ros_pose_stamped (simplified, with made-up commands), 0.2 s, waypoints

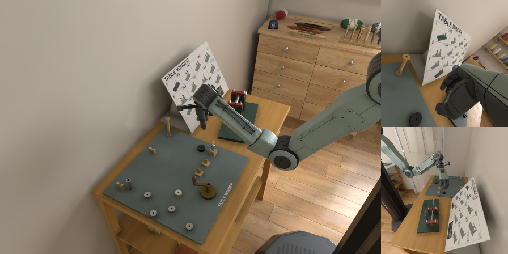R 626 -181 132, -6 -5 -100, 30 -95 3, 35, tips 19 29 149, 30 83 150, 8 84 150, -13 49 79. Base. Camera 332 761 976, 26 -70 -66, -94 -34 -2
pose: {position: {x: 0.6259, y: -0.1815, z: 0.1319}, orientation: {x: 0.987, y: 0.153, z: -0.033, w: 0.021}}
gripper: {position: 0.0355}
thumb: {thumb_x: 0.0194, thumb_y: 0.0287, thumb_z: 0.1487}
index: {index_x: 0.0303, index_y: 0.0831, index_z: 0.1499}
middle: {middle_x: 0.0082, middle_y: 0.0835, middle_z: 0.1496}
ring: {ring_x: -0.0134, ring_y: 0.0486, ring_z: 0.0792}
base: {forward: 0.0000, left: 0.0000, turn_left: 0.000}

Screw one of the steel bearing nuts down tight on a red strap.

pose: {position: {x: 0.6563, y: -0.0737, z: 0.1153}, orientation: {x: 0.977, y: 0.210, z: -0.022, w: 0.012}}
gripper: {position: 0.0342}
thumb: {thumb_x: 0.0194, thumb_y: 0.0294, thumb_z: 0.1484}
index: {index_x: 0.0303, index_y: 0.0816, index_z: 0.1492}
middle: {middle_x: 0.0082, middle_y: 0.0829, middle_z: 0.1499}
ring: {ring_x: -0.0134, ring_y: 0.0486, ring_z: 0.0802}
base: {forward: 0.0000, left: 0.0000, turn_left: -0.001}
